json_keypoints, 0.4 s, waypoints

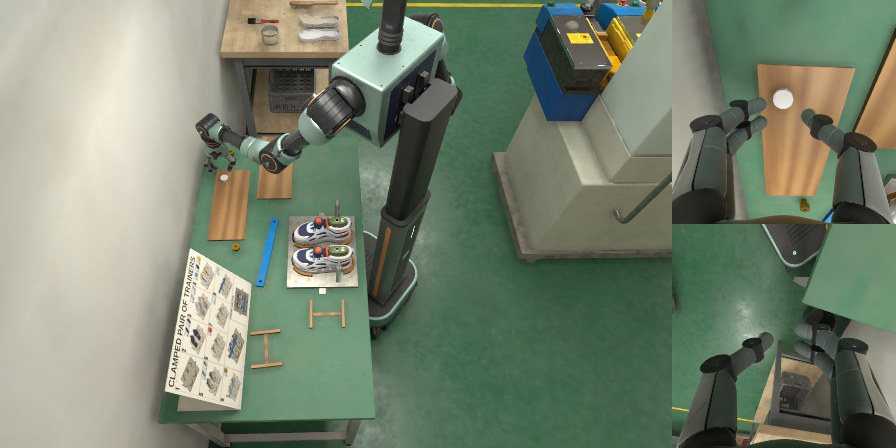R 274 -276 1020, 0 -1 -100, 50 87 -1, 22, tips 0 -20 146, 12 19 146, -12 19 146. L 566 305 934, 0 0 -100, -77 -64 0, 38, tips 0 28 145, 12 -27 146, -12 -27 147. Base. Camera -488 947 2323, 32 -44 -84, -79 -62 2
{"right": {"points": [273.5, -274.7, 1140.0, 263.1, -293.9, 1020.1, 284.2, -257.3, 1019.9], "thumb": [0.0, -20.4, 145.7], "index": [11.5, 18.9, 146.3], "middle": [-11.5, 19.1, 146.4]}, "left": {"points": [565.8, 304.6, 1054.4, 543.5, 286.0, 934.4, 587.9, 323.0, 934.4], "thumb": [0.0, 28.0, 145.3], "index": [11.5, -27.2, 146.3], "middle": [-11.5, -26.6, 146.6]}, "base": [0.0, 0.0, 0.000]}

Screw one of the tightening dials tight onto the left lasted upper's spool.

{"right": {"points": [273.1, -274.6, 1140.0, 262.8, -293.9, 1020.2, 283.9, -257.3, 1019.9], "thumb": [0.0, -20.5, 145.7], "index": [11.5, 19.3, 146.4], "middle": [-11.5, 19.6, 146.4]}, "left": {"points": [564.9, 306.5, 1004.4, 542.4, 287.7, 884.5, 587.3, 325.2, 884.4], "thumb": [0.0, 28.4, 145.3], "index": [11.5, -27.3, 146.2], "middle": [-11.5, -27.3, 146.5]}}
